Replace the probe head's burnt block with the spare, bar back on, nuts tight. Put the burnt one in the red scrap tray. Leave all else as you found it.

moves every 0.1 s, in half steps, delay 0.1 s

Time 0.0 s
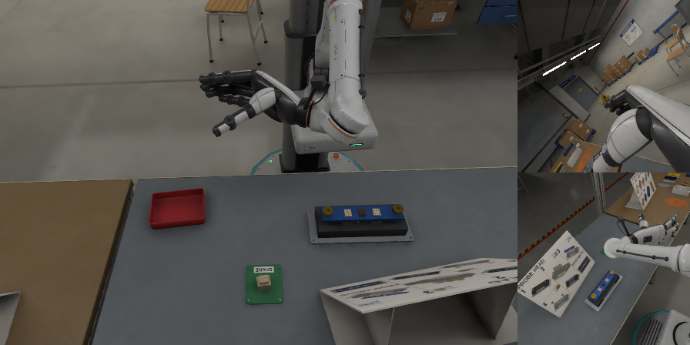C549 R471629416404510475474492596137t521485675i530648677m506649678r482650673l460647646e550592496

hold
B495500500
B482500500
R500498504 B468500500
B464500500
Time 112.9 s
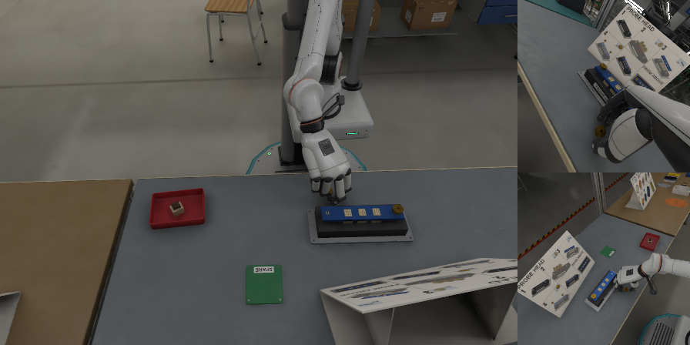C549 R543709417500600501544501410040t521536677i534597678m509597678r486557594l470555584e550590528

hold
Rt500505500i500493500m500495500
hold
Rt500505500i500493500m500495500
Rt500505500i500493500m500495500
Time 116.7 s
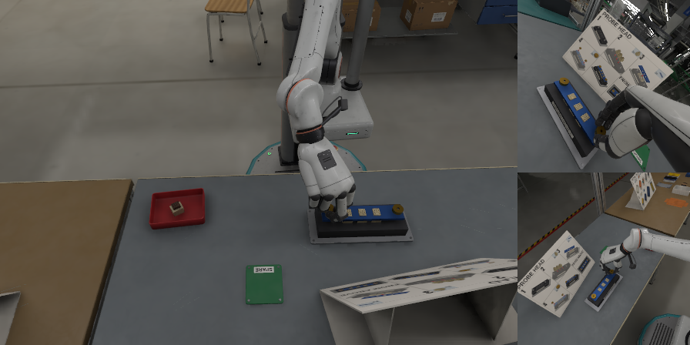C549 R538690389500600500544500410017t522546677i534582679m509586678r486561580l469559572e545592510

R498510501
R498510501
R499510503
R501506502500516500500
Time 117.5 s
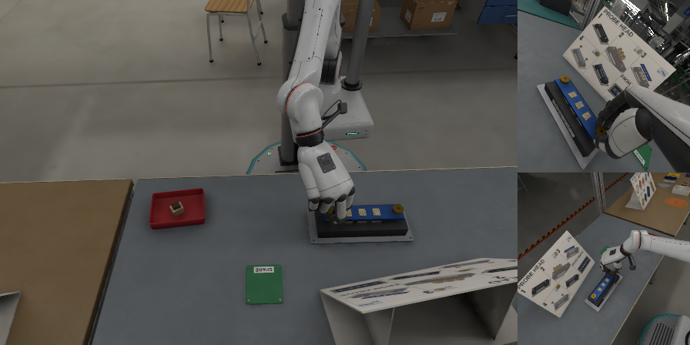C549 R538692389500600500544500410017t522545677i534582678m509585678r486561580l469559572e545592509

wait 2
R501498502500522500500
R499500503500544500500
R499500503500542500500
R501500502499522503500
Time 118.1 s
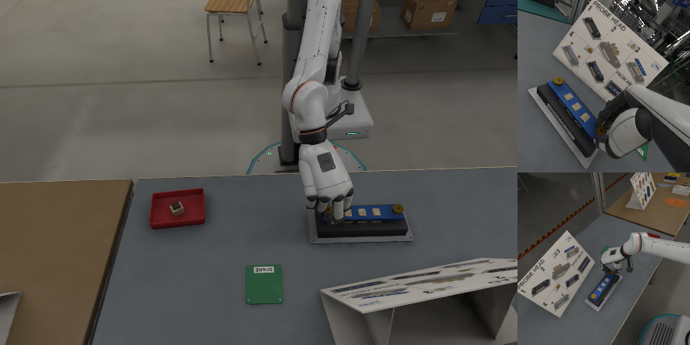C549 R538692389501600500529500404017t521546676i534582678m509586678r486561580l469559572e546592513

hold
R499498503500500500500t503508498i499496498
Rt503507499m499496499
hold
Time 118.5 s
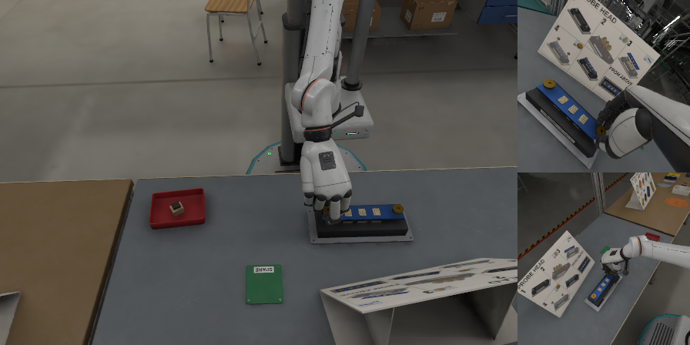C549 R538692389500600500519500402017t521546676i534582678m509586678r486561580l469559572e547591514

Rt501504499i499497499m500497499
Rt500501499i500499500m501500499
R500498500t500499500i500501500m501501500
Rt500499500i500501500m500501500
R501500497500494500500t500498500i500502500m500502500
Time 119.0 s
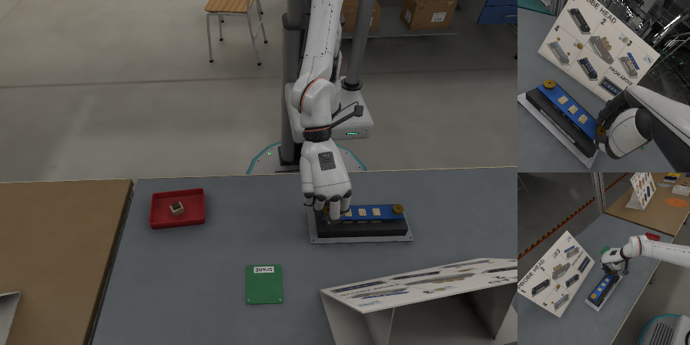C549 R538692389500600500519500402020t521544677i534583678m510587678r486561580l469559572e547591514

R503502493500482500500t500498500i500503500m500503500
R504502491500472500500t500493500i500510500m500507500r500498503l501498503
R502500492500466500500t500491499i500512500m500508500r500497505l501496504
R499500494499470498500t500492499r500495506l501498507
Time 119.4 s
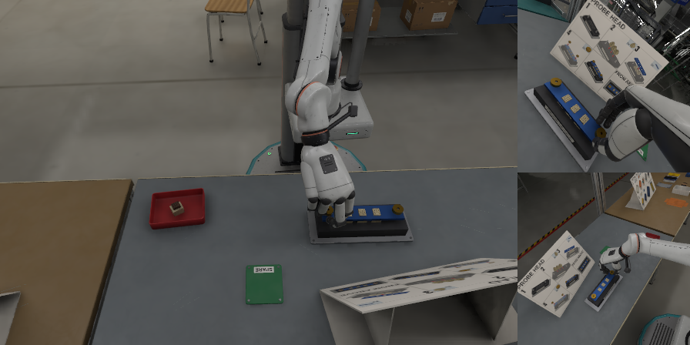C549 R539693387499600501534501406034t522537677i534591678m509593678r486560582l469558574e546592511

R499498498499484498500r500498508l500499505
Rt499500500
R499498503t500504501r500501505l500500502
Rr500500503l501500502
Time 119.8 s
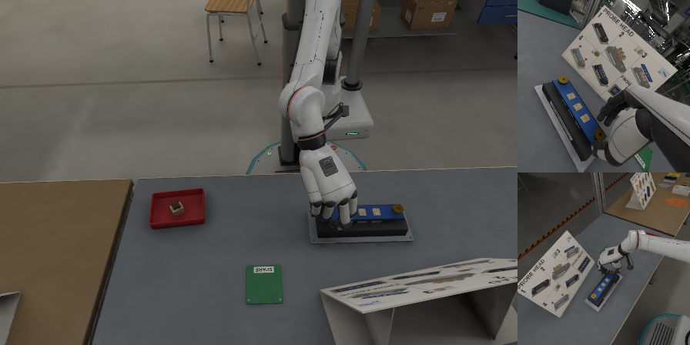C549 R539693386500600500544500410044t521532676i534597678m510597678r486557590l469556580e544593507

Rt500503500r500500503l501500502
Rl501500503
R507498500
R525498499t500502500
R539498490t501503500
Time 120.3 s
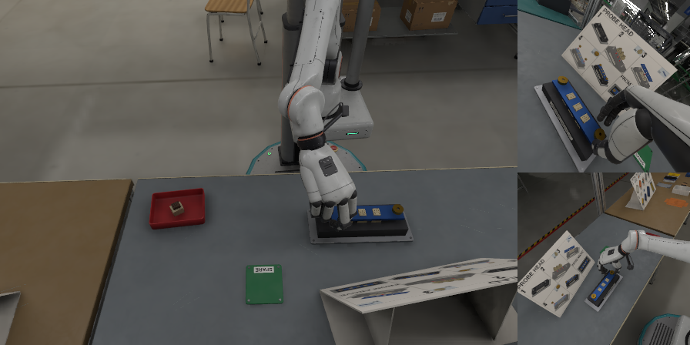C549 R539693386500600500544500410042t521534677i534597678m510597678r486557594l470556584e544593507

R537498472t501505499
R518498458t501507499
R496498453t499509499
R475498464t496507499
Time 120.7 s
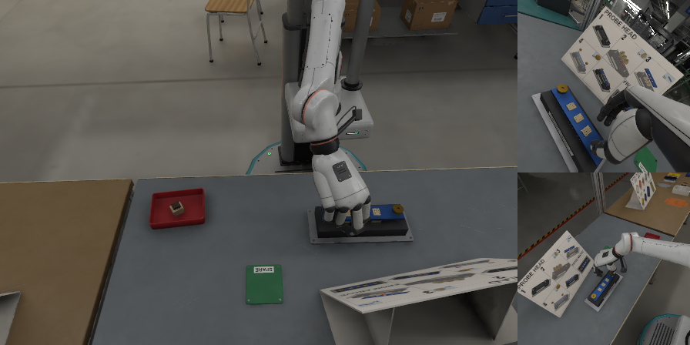C549 R546693383500600501544501410044t524532677i534597678m510597678r486557594l470556584e545594504

R460498485t494502499
R458498508497500499500
R465498531t498496500
R480498543t499494501
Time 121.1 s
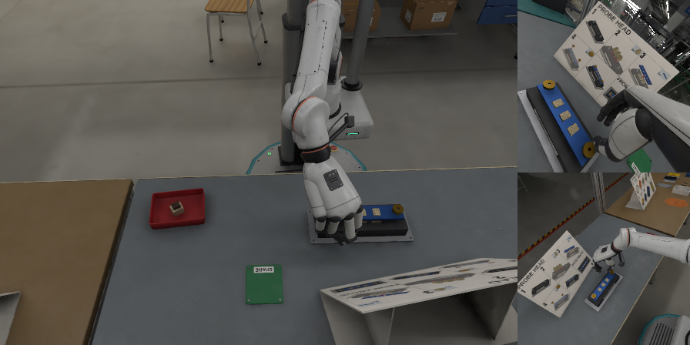C549 R539693377500600501544500410033t520543675i534597678m510597678r486557594l470556584e543596500

R504500547t501491502
R524502539t504490502
R540500520t506494502
R545498496t507498501
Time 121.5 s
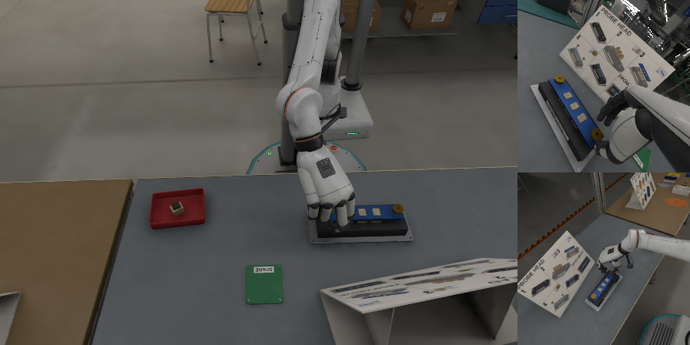C549 R538693386500600499544500410042t516534676i534597678m510597678r486557594l470556584e544593507

R537498472t504502500
R521500458t503505499
R497500454t500506499
R475498464t497507499
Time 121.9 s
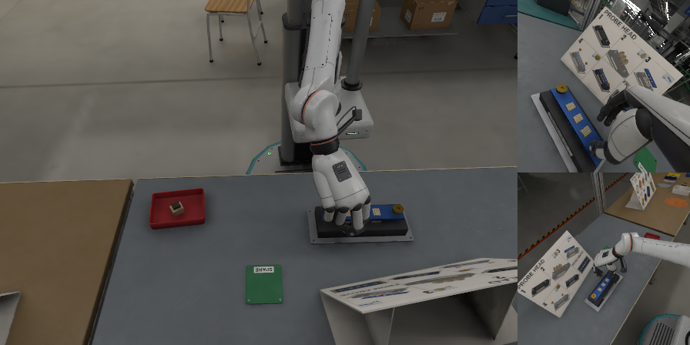C549 R546693382500600500544500410046t525530678i534597678m510597678r486557594l470556584e545594504

R458496486t493505499
R454496510t493501500
R463498532t493497501
R476500545t495492502
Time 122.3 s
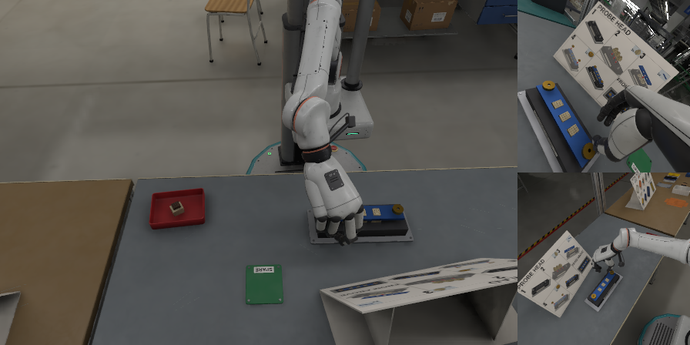C549 R540693377500600500544500410032t523544675i534597678m510597678r486557594l470556584e543596500

R500500549t499489502
R523502540t503490502
R540502520t506493501
R543500497t507498500
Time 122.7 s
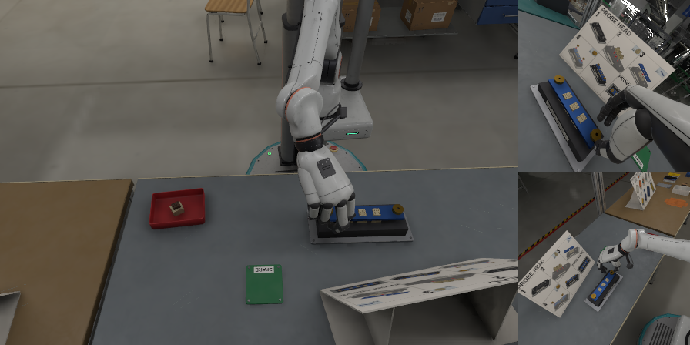C549 R538693385500600499544500410042t515534677i534597678m510597678r486557594l470556584e544593507

R535498473t505503500
R520498460t503506499
R497498454t500509499
R475498464t497510498
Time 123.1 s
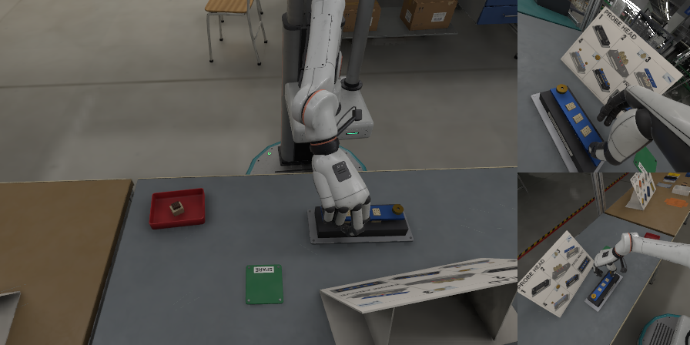C549 R546693382500600500544500410049t524527678i534597678m510597678r486557594l470556584e545594504

R457498484t494506499
R453498508t494502500
R464498532t496498500
R479498546t496493501
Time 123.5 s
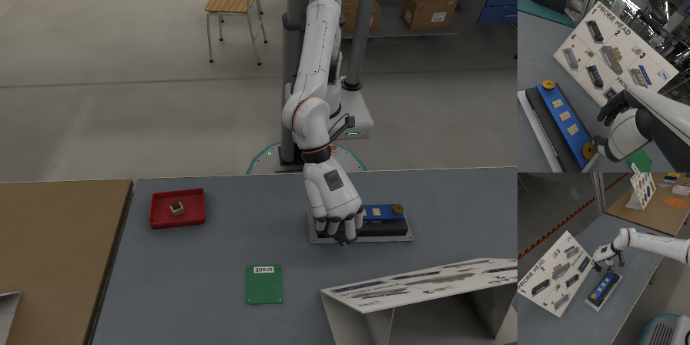C549 R539693377500600500544500410032t523544675i534597678m510597678r486557594l470556584e543596499

R503500550t499491502
R521502541t502490502
R539502521t506493502
R545500496t507497501
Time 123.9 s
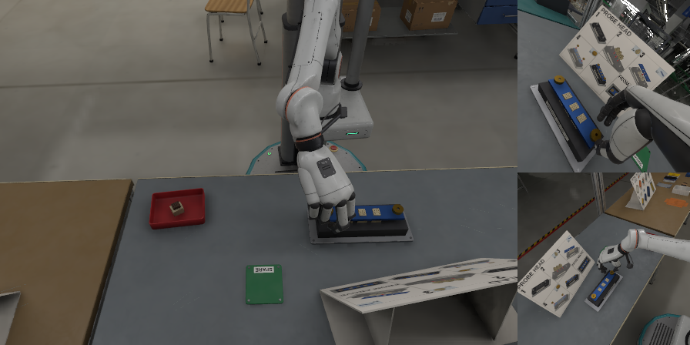C549 R538693385500600499544500410041t515535676i534597678m510597678r486557594l470556584e544593507

R538500474t507502500
R520500460t505506499
R497500454t501509499
R476498465t497509499
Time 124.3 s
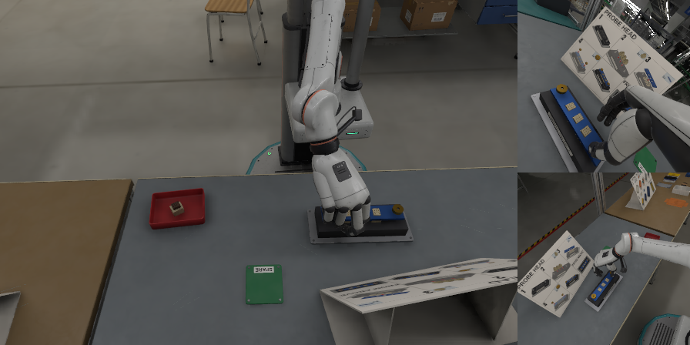C549 R546693381500600501544501410048t526528678i534597678m510597678r486557594l470556584e545594504

R460496485t494506499
R453496508t493502500
R462500530t494498500
R477500547t494492501
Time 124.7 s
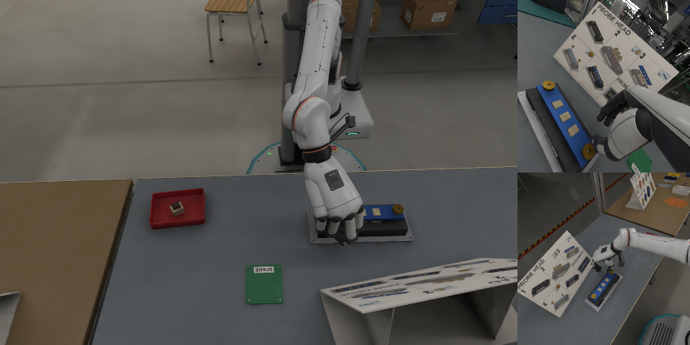C549 R540693377500600500544500410031t525545675i534597678m510597678r486557594l470556584e543596500

R501498551t498489502
R515502543t502488503
R514504522t505490502
R505502508t506495501
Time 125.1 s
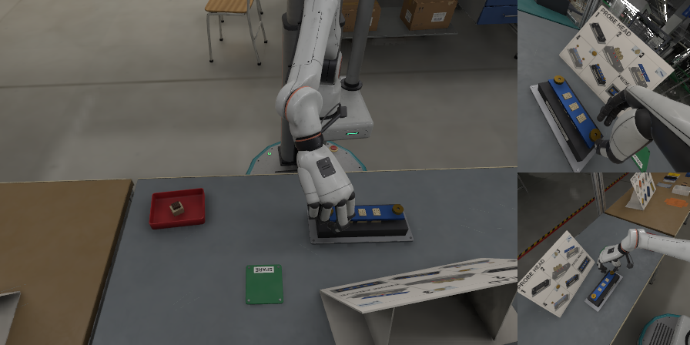C549 R538692386500600499544499410040t516536676i534597678m510597678r486557594l470556584e544593507

R499498503t503501500
Rt501504500
Rt500504499
hold
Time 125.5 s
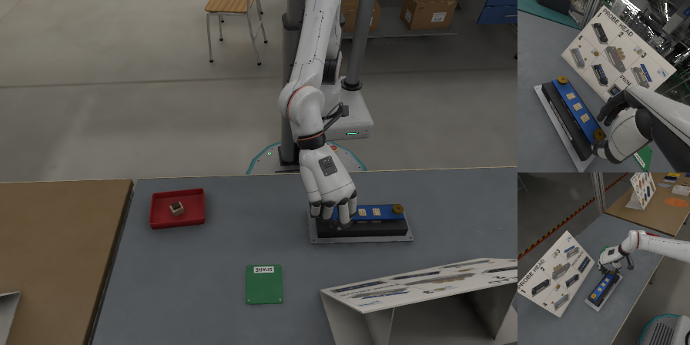C549 R539693386500600500544500410042t521534677i534597678m510597678r486557594l470556584e544593508

R507498500
R527498497
R539498490t501502500
R537498472t502505500
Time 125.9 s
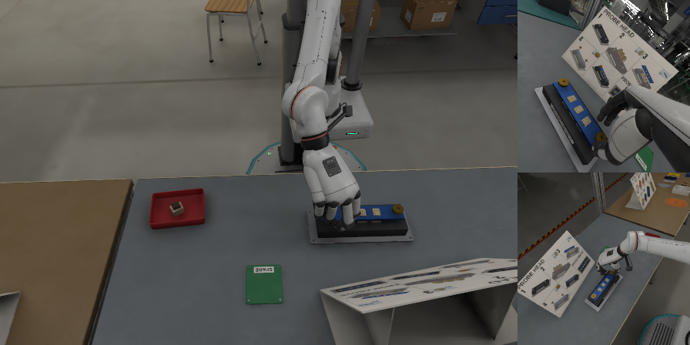C549 R542693386500600500544500410045t519531677i534597678m510597678r486557594l470556584e545593508

R521500458t502508499
R497500454t499511499
R475498464t496510499
R459498483t493506499
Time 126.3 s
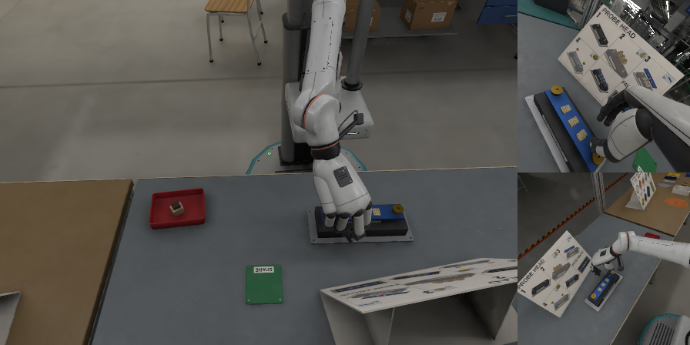C549 R545693378500600501544501410038t525538677i534597678m510597678r486557594l470556584e545595502

R458498508t497500500
R464498529t499496500
R478498544t500493501
R504498547t502492501
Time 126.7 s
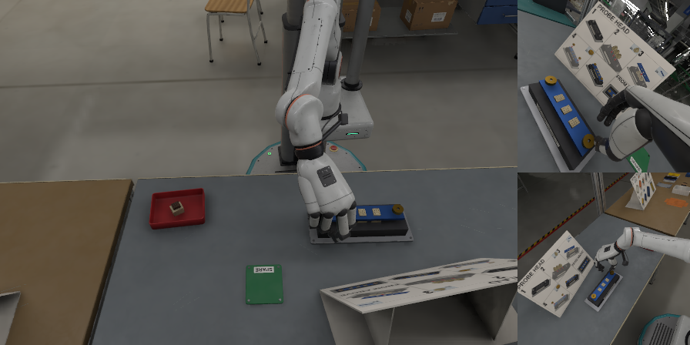C549 R537693380500600500544500410033t519543675i534597678m510597678r486557594l470556584e543595501

R525500541t504490502
R544502522t506492502
R547500496t505498501
R539500471t503500500
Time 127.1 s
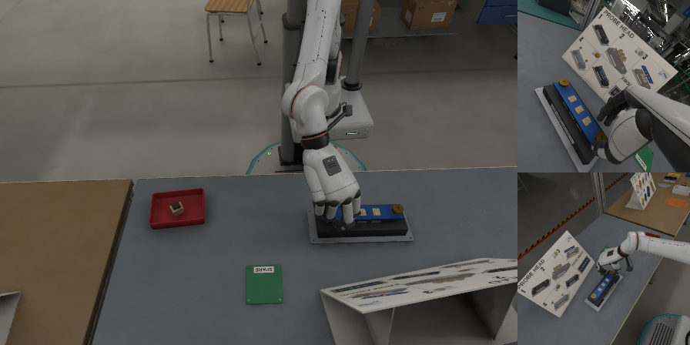C549 R542693386500600500544500410045t522532677i534597678m510597678r486557594l470556584e545593508

R518500458t501502499
R495500454t499504499
R475498464t497503499
R457496484t494503500
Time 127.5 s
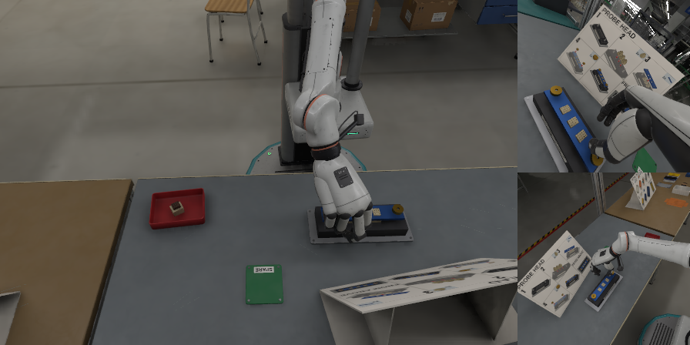C549 R546693379500600501544501410043t528533677i534597678m510597678r486557594l470556584e545595501

R452494499t492502500
R471492506t494498500
R489490505t494495500
R499482503t499497500
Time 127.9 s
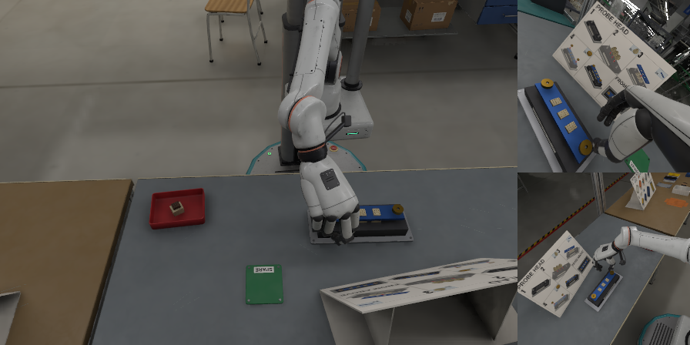C549 R538692376500600500544500410038t521538676i534597678m510597678r486557594l470556584e543596499

R500478504500492500500t501499501
R501480513500470500500t502500501
R498488520500448500500t502501500
R498494523500432500500
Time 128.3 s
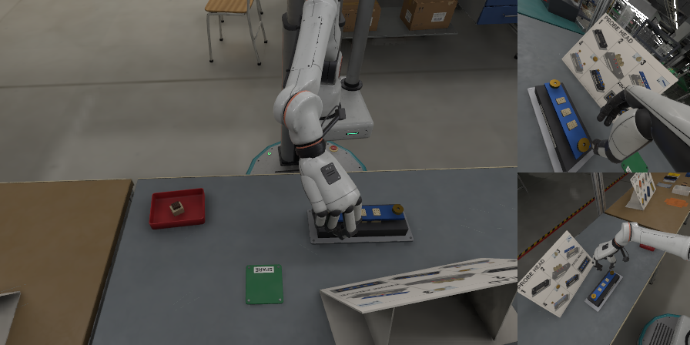C549 R538688378499600500557500418040t521536677i534597678m510597678r486557594l470556584e542596499

R498498527501424497500
R497500530502416499500
R496500531502410499500
R499502529503416498500
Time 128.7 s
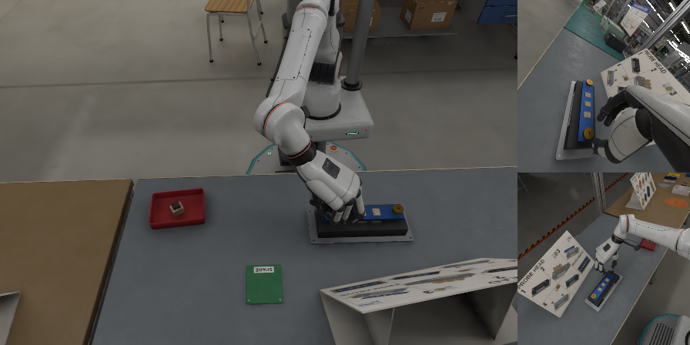C549 R538688383499600498590500457040t521536677i534597678m509597678r486557594l470556584e537601490

R500506526506428499500
R500514519506452499500
R499524510504480500500
R499526503
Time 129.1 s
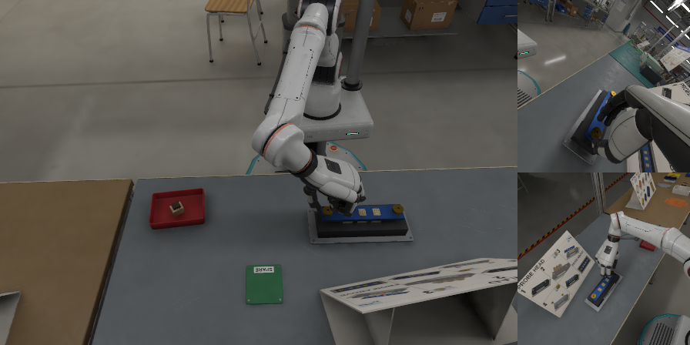C549 R538690388500600498599500510040t521536677i534597678m509597678r486557594l470556584e535608479

R501520502
R501510502
hold
R499500503
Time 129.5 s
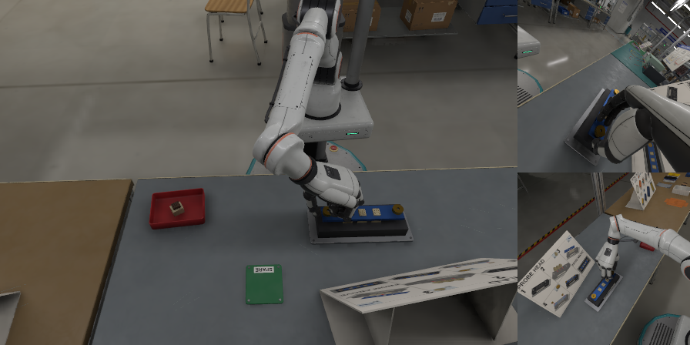C549 R538694388500600500599500511040t521536677i534597678m509597678r486557594l470556584e535610477

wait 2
Ri499500500
Rt500503500i499496500m499497500
R499496503t500505500i500494500m499495500
Ri500494500m500495500
R500496500t500504500i500494500m500495500
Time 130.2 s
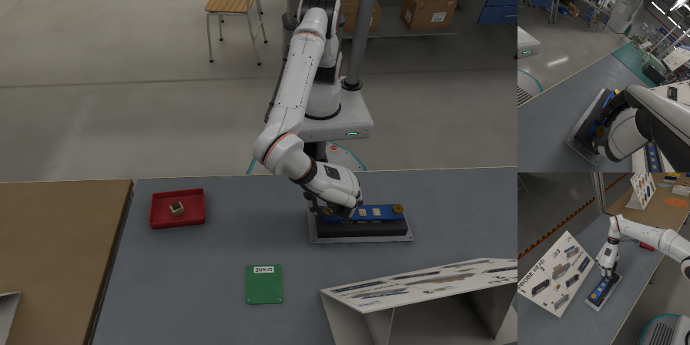C549 R538694389500600500599500511032t522540677i534592678m509593678r486557594l470556584e535610477

Rt500504500i500494500m500495500
Ri500494500m500495500
Rt500504500i500494500m500495500
Rt500499500i500494500m500495500
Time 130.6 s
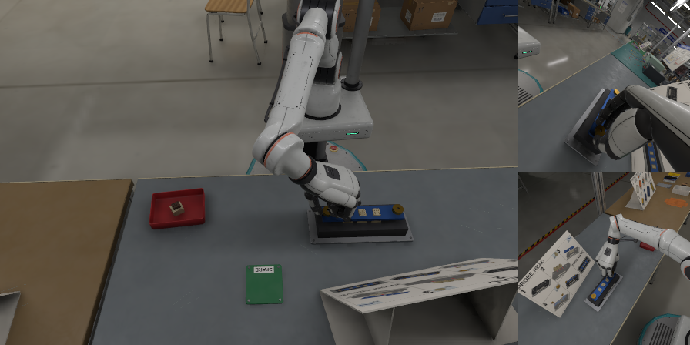C549 R538694388500600500599500511022t522543677i534586678m509588678r486557594l470556584e535610477

Ri500499499m500495500
Rt500508498i499495498m500498498r500500499
Rt501520495i498491497m500494497r500500496l500500497
Rt502526492i498488496m499491495l501500496
